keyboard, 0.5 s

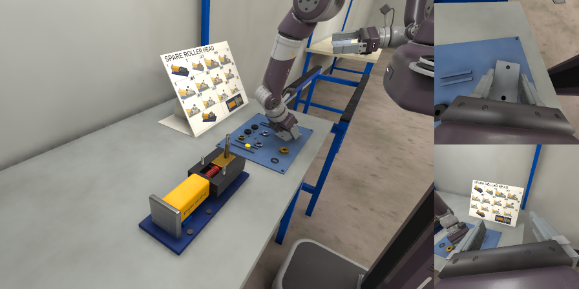R 432 131 903, -92 22 32, 26 -25 93, 94. L 294 425 768, 56 73 39, 57 1 -82, 54. Base. Camera 448, 3 54 84, 100 -6 0

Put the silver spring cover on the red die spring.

L> a38 r61 s39 q16 x10
